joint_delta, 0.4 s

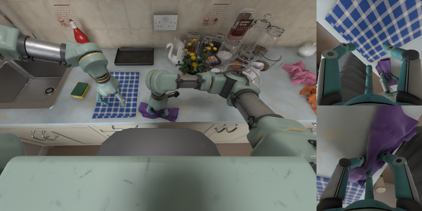R joints 66 15 -86 112 107 -119 -33, 376 2 926, 0 1 -100, -98 19 0, 27, tips 0 -13 147, 22 14 146, -21 13 147. L joints 106 44 -123 125 -114 78 50, 403 212 999, 0 0 -100, 99 -10 0, 73, tips 0 45 146, 39 -22 146, -39 -22 147. Torso joints 464. Base. Head 0 60. Camera 93 2 1482, 50 0 -87, 0 -100 0

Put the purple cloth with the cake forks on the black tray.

R502498499488507500495480t500503499i495496500m506496500 L500500500499500500500501t500501500i500500500m500500500 B500500500
